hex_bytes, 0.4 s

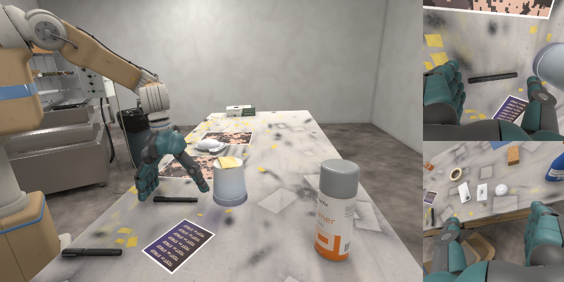R -588 186 -46, 66 75 -1, -37 31 -88, 156, tips 0 -96 181, 43 93 184, 14 93 184, -14 93 184, -43 93 184. L -143 343 625, 7 100 -3, 97 -8 -21, 155, tips 0 94 181, 43 -86 184, 14 -86 184, -14 -86 184, -43 -86 184. Camera 1345, -3 32 95, 100 8 0

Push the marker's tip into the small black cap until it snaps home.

7FA7F87F68008008000008008008008008008008008008008008008008008008007F484441A47877D7FA0B48007EB801800800800800800800800800800800800800
